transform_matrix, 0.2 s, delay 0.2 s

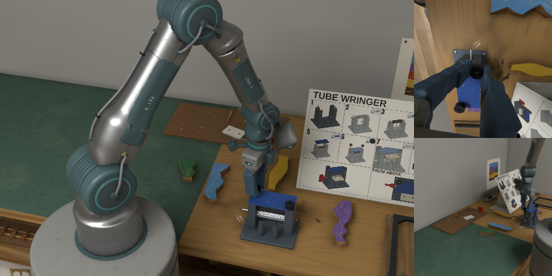R 425 -190 121, 0 1 -100, 100 2 0, 24. Base. Camera -662 -732 1238, 66 43 -62, 52 -85 -3
matrix: -0.019 1.000 0.002 0.425 1.000 0.019 0.006 -0.190 0.006 0.002 -1.000 0.121; gripper: 0.024
base: 0.000 0.000 0.000

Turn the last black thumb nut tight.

matrix: 0.596 0.803 0.000 0.423 0.803 -0.596 0.001 -0.198 0.001 -0.001 -1.000 0.121; gripper: 0.014
